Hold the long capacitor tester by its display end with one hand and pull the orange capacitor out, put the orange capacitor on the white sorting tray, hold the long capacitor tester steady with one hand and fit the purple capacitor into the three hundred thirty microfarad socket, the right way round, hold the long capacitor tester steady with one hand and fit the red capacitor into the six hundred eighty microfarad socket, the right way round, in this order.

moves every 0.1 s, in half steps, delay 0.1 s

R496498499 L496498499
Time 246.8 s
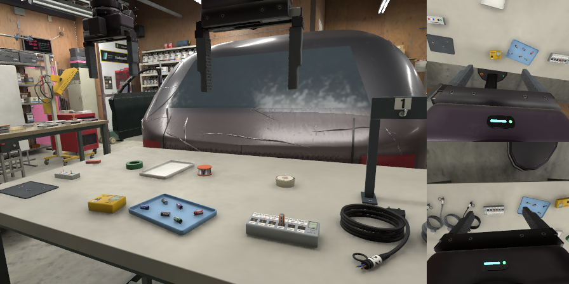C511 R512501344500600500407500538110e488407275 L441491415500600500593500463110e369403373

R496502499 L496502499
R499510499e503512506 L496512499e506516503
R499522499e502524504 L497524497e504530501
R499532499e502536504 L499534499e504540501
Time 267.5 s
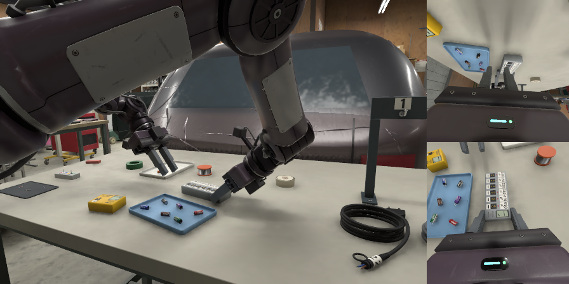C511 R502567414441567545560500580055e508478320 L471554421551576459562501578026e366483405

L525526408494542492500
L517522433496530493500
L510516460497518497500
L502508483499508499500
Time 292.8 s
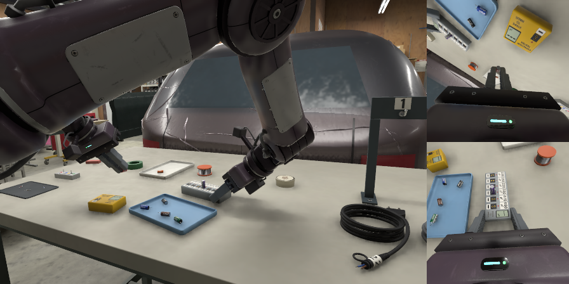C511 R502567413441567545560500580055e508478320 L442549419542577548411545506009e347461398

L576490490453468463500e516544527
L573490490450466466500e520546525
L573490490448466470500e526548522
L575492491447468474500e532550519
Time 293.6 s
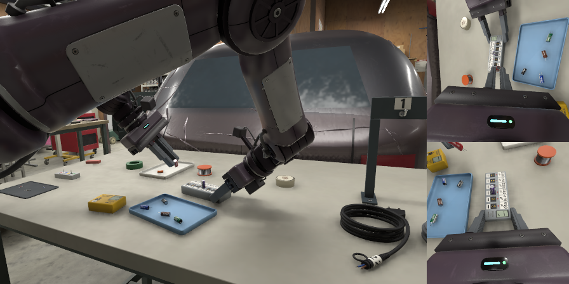C511 R502567413441567545560500580055e508478320 L476545416562578512453549426009e357481407

L571508490440468487500
L568518490443470490500
L562528490449474493500
L544536492463482495500
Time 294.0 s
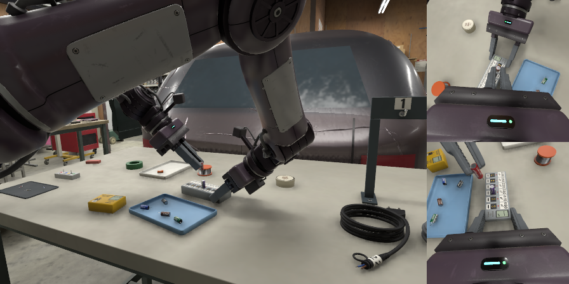C511 R502567413441567545560500580055e508478320 L492548414568573494477514404009e369493407

L524538495479490496500
L507528498
L499516499499498499500
L497508497
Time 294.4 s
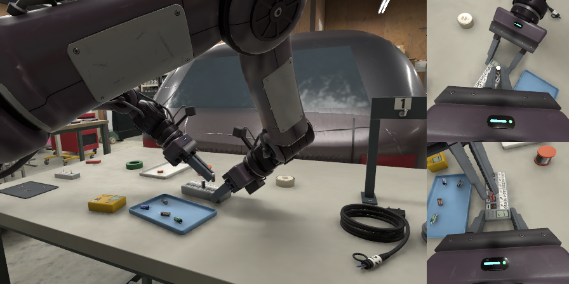C511 R502567413441567545560500580055e508478320 L498555414570571489484500401009e375502405

hold
hold
L497498500
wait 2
L497500497500502500500
L497502497499504501500
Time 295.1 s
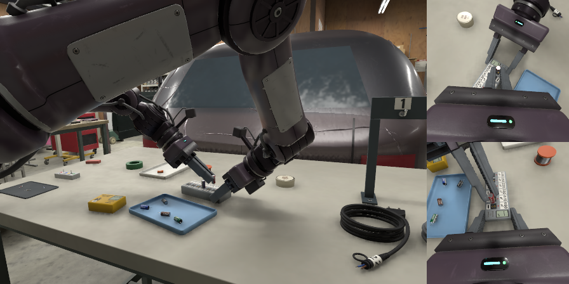C511 R502567413441567545560500580055e508478320 L498556414570571489484500401009e375503406

L499504499499506501500
L499506499501506501500
L499506499500504500500
L499502499500502500500
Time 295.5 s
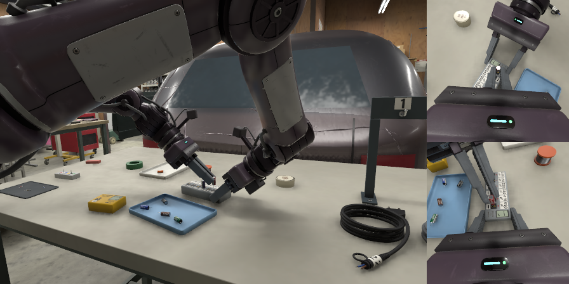C511 R502567413441567545560500580055e508478320 L498558414569571486480500402009e376503405

L497500497
hold
hold
hold
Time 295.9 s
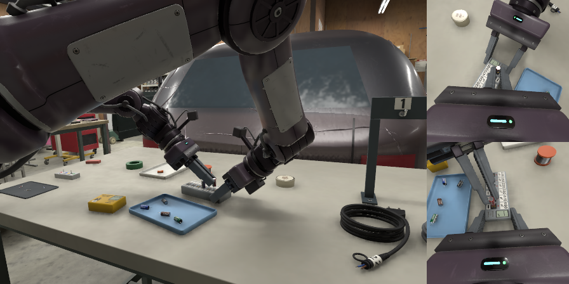C511 R502567413441567545560500580055e508478320 L498558414568571485479500402009e377503404

hold
L497500500
L497502500499500501500
L496502499
L496502499
L497504500
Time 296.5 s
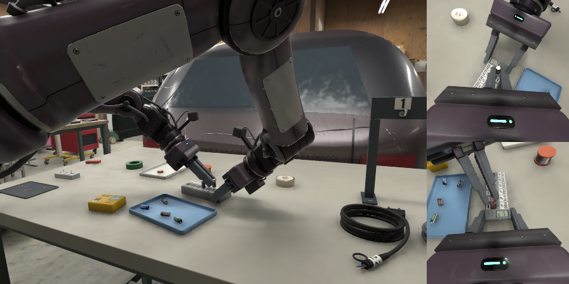C511 R502567413441567545560500580055e508478320 L498559414568572485479499402009e377503404

L497506500
L496506499
L496508499
L496512499
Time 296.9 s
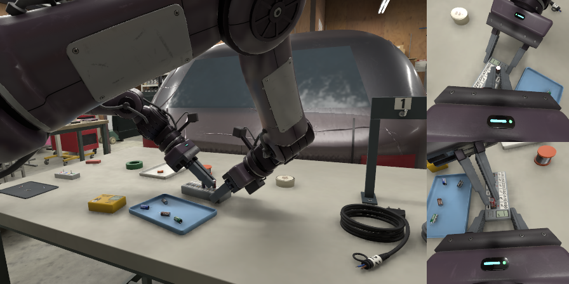C511 R502567413441567545560500580055e508478320 L498560414568572485479499402009e377503404

L496514499
L496514499
hold
L497504500
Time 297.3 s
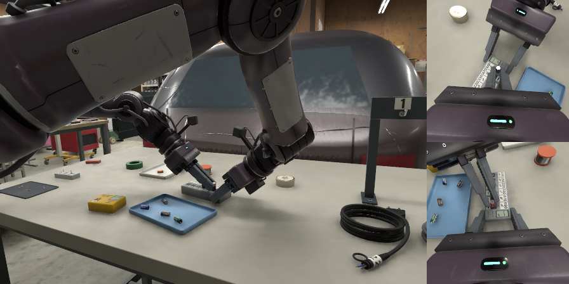C511 R502567413441567545560500580055e508478320 L498561414568571485479499402009e377505404

L497502500
hold
L497500500
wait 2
L497500500501500501511
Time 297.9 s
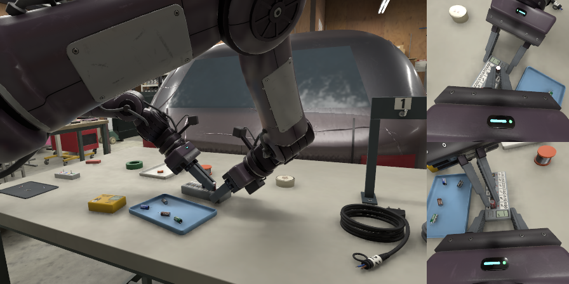C511 R502567413441567545560500580055e508478320 L498561414568572485479499402009e377504404

hold
hold
hold
hold
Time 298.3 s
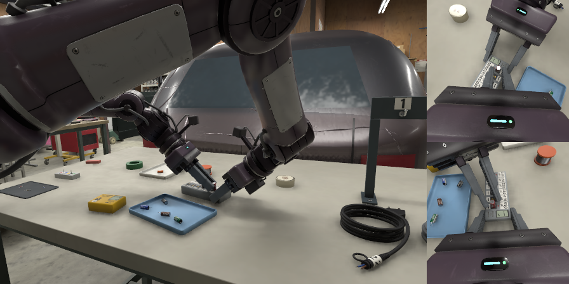C511 R502567413441567545560500580055e508478320 L498561414568572485479499402020e378504404

hold
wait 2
L496492499
L492484500
L486470500
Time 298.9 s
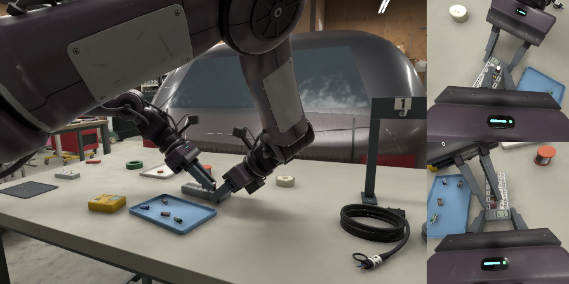C511 R502567413441567545560500580055e508478320 L498560414567572485479499402020e377504404

L482458502
L469446503e471468513
L452440509
L441436513
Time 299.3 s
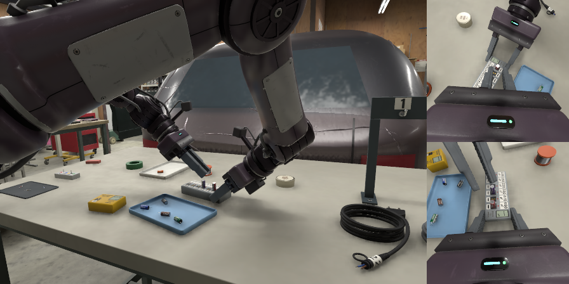C511 R502567413441567545560500580055e508478320 L493551415568572486480500402020e373499406

L441440513
L453456508
L470472505
L484486502
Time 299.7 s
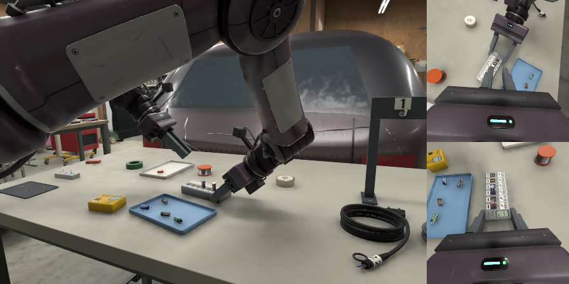C511 R502567413441567545560500580055e508478320 L482540417568572485480499402020e361493410

hold
hold
hold
R497492500
R497484500
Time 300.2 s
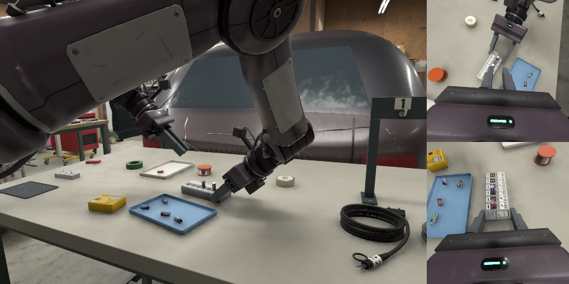C511 R502567413441567545560500580055e508478320 L481539417568572485479499402020e360493410

R497466500
R498452496
R504450484
R515458473501496501500
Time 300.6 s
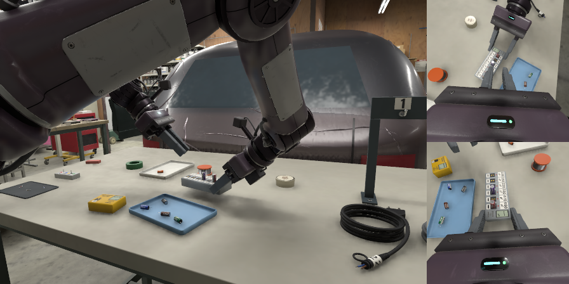C511 R502560413441567544560500580055e507475318 L481539418567572485479499402020e360493410

R533474454501492501500
R548486435500490500500
R556494421500490500500
R559496415500490500500
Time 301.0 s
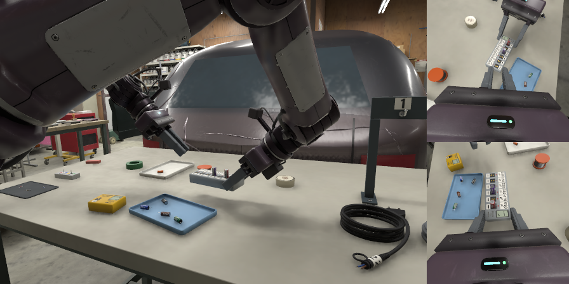C511 R511555402438567541555500583055e508473312 L481539418567572485479499402020e360493410

R559498415500490500500
R561498417500488500500
R561498417500488500500
R561500417500490500500
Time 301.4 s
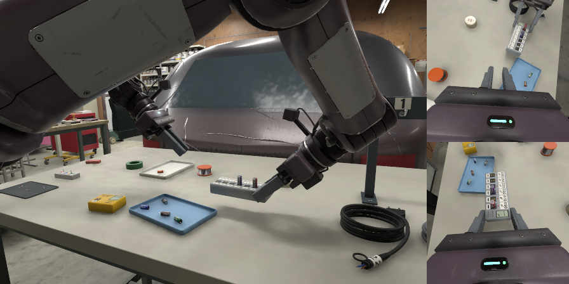C511 R526555384435567536548500587055e510475304 L481539418568572485479499402020e360493411

R558500417500490500500
R554504424500490500500
R540516441500492500500
R525528460500494500500
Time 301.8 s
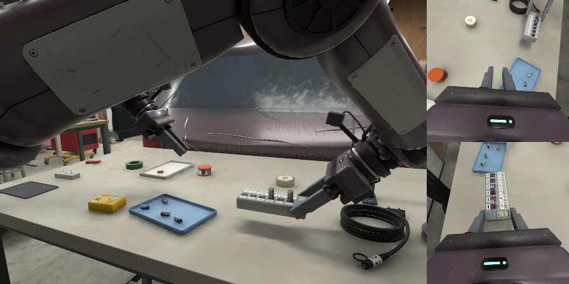C511 R539557368433567532542500591055e513481299 L481539417568572485479499402020e360493411

R511536480
R500538494
R496530499
R494520497
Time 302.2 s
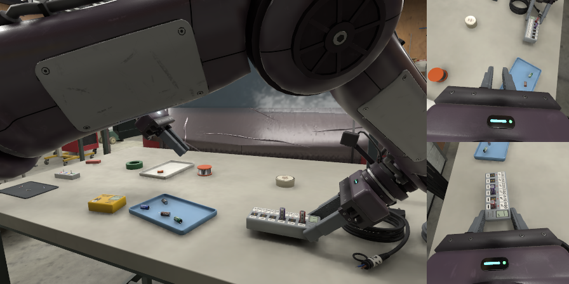C511 R542565364432567530540500592055e515487299 L481539418567572485479499402020e360493411

R496510499
R496504499500500500525
hold
hold
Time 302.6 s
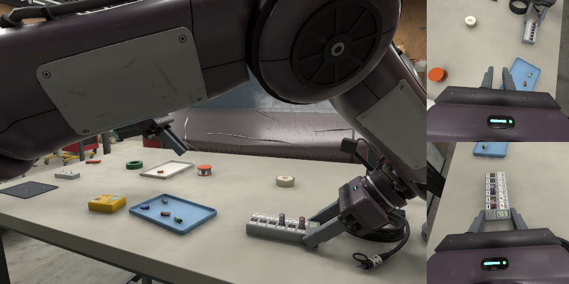C511 R542567364432567530540500592055e515489300 L481539417568572485479499402020e360493411

hold
hold
hold
hold
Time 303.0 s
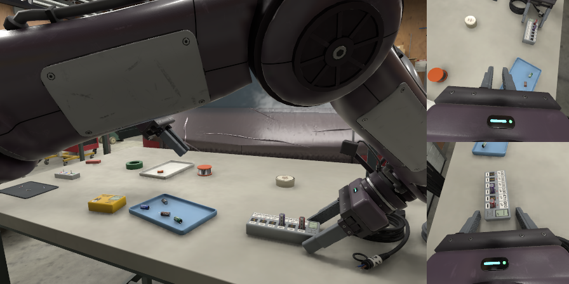C511 R542568364432567530540500592080e515489300 L481539418567572485479499402020e360493411

hold
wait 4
R496498496
hold
hold
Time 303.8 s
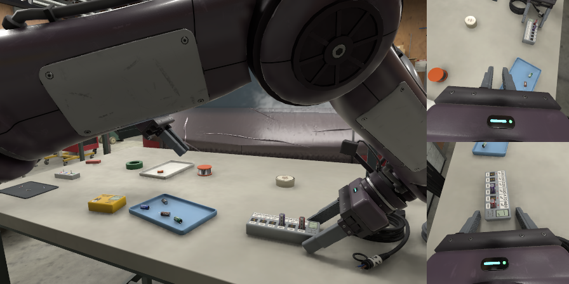C511 R542568364432567530540500592080e515489300 L481539418567572485479499402020e360493411

R496496499
R496494499
R497488497
R500478494
R504462493
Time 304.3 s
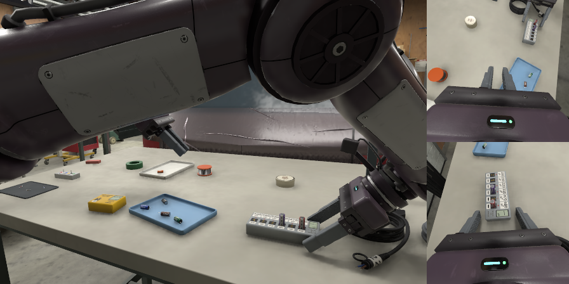C511 R542566364432567530540500592080e515489300 L481539418567572485479499402020e360493411

R507446493
R514434491
R521428487
R528428482
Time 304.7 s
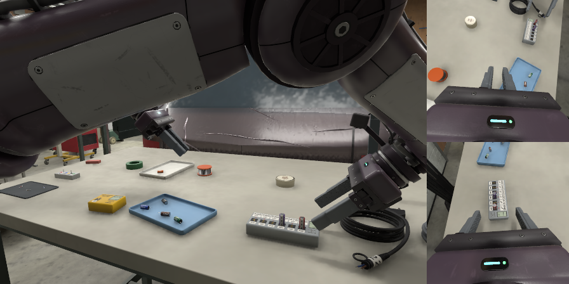C511 R545555362432567530540500592080e514486298 L481539418568572485479499402020e360493411

R529430481
R522446485
R513464490
R503482494
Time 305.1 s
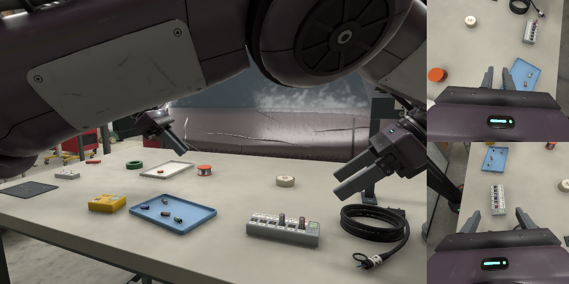C511 R552542359432567530540500591080e514486296 L481539417567572485479499402020e360493411

hold
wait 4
R493498499
hold
R494498497
